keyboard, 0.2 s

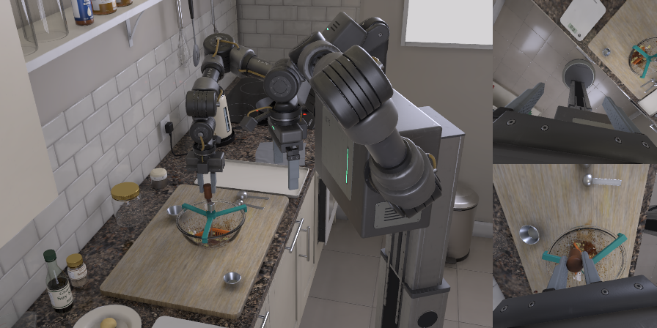R -164 894 1482, -1 100 0, 99 1 -14, 26. L 57 599 1057, 0 100 0, -21 0 98, 110. Base. Camera 1063, -2 48 88, 100 5 0

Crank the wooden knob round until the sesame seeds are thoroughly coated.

R> d36 s13 x26
